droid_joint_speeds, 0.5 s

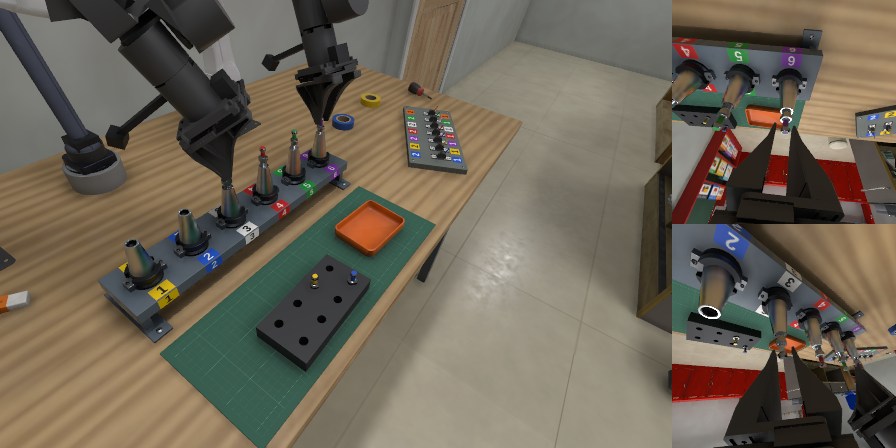R joints 51 15 83 49 94 6, 337 34 153, 39 38 -84, -69 72 1, 21. L joints 5 -8 105 58 87 -7, 356 272 155, 42 -8 -90, 21 98 1, 20. Camera 686 -269 472, -32 65 -69, 85 52 9

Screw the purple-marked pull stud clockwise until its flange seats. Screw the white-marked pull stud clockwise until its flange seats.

[-0.26, 0.33, -0.49, 0.63, -1.10, -2.05, 0.73, 0.23, 0.24, -0.26, 0.45, 0.88, 2.30, 0.73]
